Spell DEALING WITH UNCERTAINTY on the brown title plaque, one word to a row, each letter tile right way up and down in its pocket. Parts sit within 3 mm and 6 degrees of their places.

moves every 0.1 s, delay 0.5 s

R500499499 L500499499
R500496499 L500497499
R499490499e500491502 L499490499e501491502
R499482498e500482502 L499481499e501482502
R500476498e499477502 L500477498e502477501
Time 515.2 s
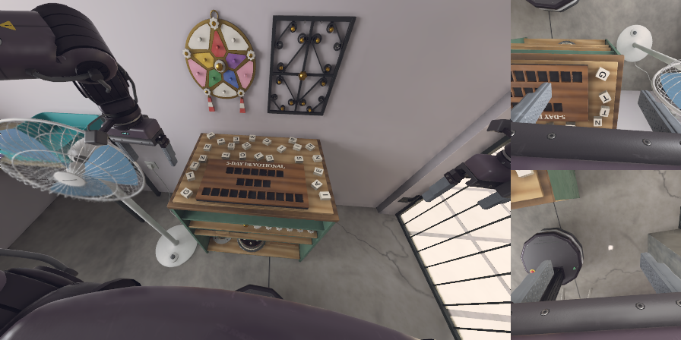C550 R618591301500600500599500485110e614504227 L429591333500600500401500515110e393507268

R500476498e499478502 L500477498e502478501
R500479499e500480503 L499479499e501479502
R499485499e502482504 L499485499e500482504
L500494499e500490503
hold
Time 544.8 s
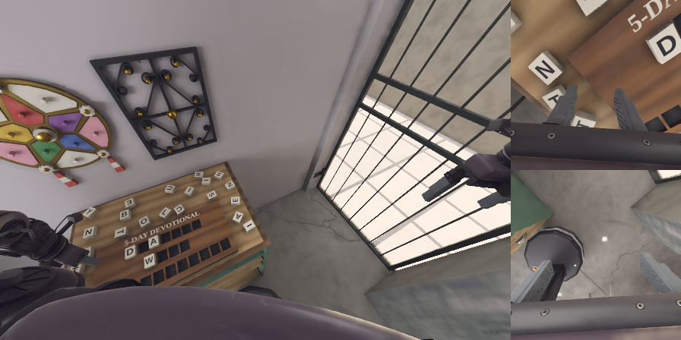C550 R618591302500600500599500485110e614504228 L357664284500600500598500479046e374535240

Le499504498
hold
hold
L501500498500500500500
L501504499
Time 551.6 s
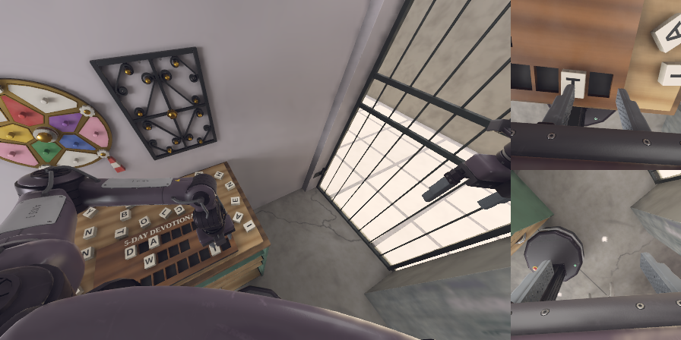C550 R618591301500600500599500485110e614504228 L472664303501600500588500548052e402575300

L504505504e507503501
hold
hold
hold
hold
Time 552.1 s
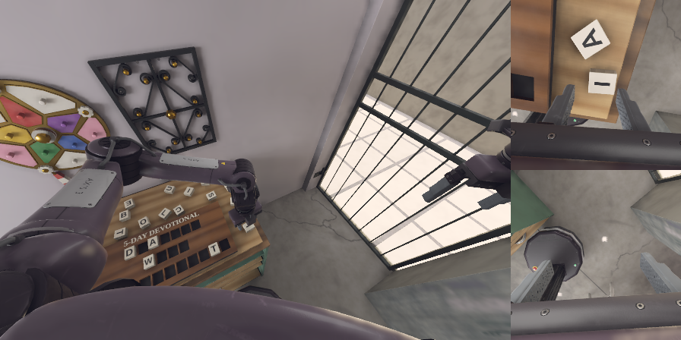C550 R618591301500600500599500485110e613504227 L493668319499600500584501554052e425571313

L499500499
hold
L498500499
hold
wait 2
L499508498
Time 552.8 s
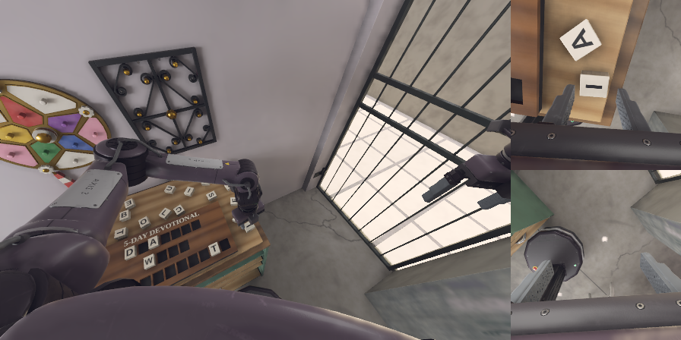C550 R618591301500600500599500485110e614504227 L495670321500600500584500554052e427571314

L499516498
L498516498
L498511499501500500477
L499506499
hold
L499499499
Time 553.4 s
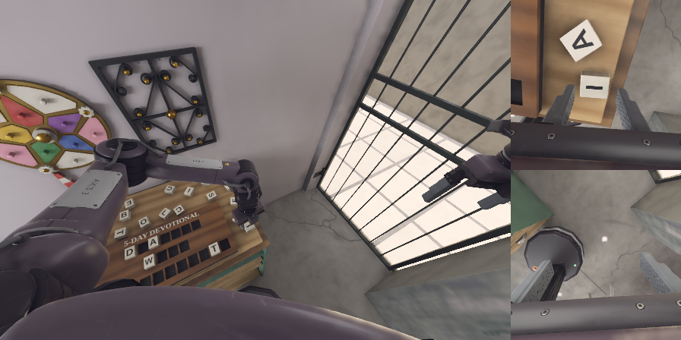C550 R618591301500600500599500485110e614504227 L494671320500600500584500554052e427572314

hold
hold
L499497500
L499488500
L497477498500502500500
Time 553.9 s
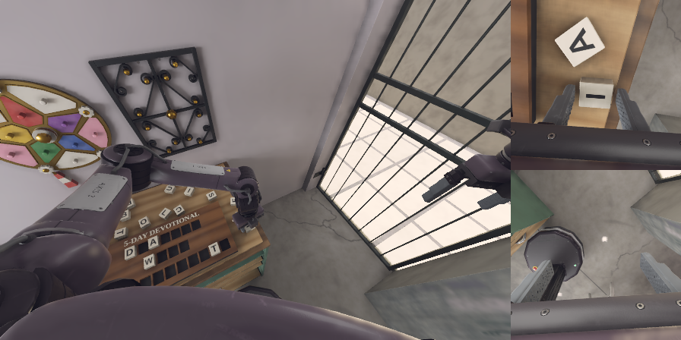C550 R618591301500600500599500485110e614504227 L494677320500600501584500554045e428575313

L486472490500515500500
L473473482500529500500
L462480475499537500500
L455487471499541500500e461482485
L454492470500542500500e460483481
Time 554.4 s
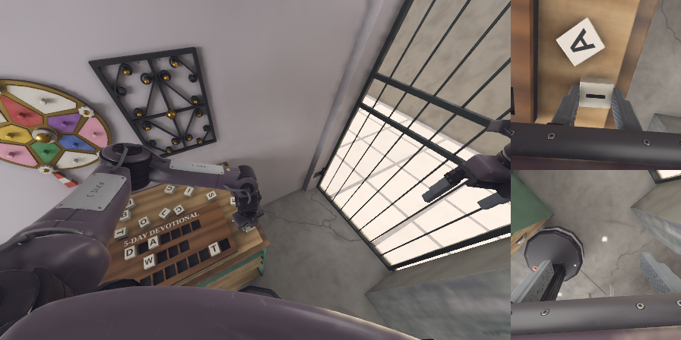C550 R618591301500600500599500485110e614504227 L494674320500600501584500554039e427574313

L454496470500542500500
L454500469500542501500
L454503469500542501500
L456507471500541500500
L459510474499538500500
